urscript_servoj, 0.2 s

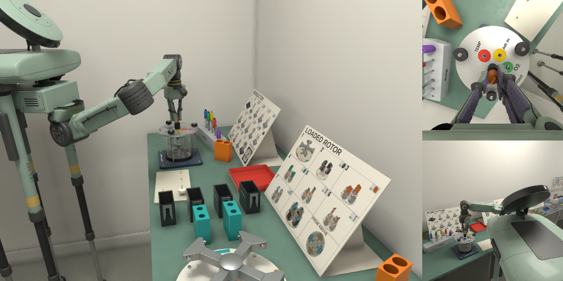R joints 18 113 -74 104 -63 98 132, 571 284 210, 0 0 -100, -66 -76 0, 17. Torso joints 617. Base. Camera 986 -1035 624, -18 91 -36, 98 18 -3
servoj([0.3195, 1.9756, -1.2956, 1.8170, -1.1064, 1.7162, 2.3034])
rq_move(218)
set_torso([0.617])
set_base([0.000, 0.000, 0.0000])

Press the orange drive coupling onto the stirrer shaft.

servoj([0.3183, 1.9589, -1.3195, 1.8329, -1.1215, 1.6977, 2.3076])
rq_move(234)
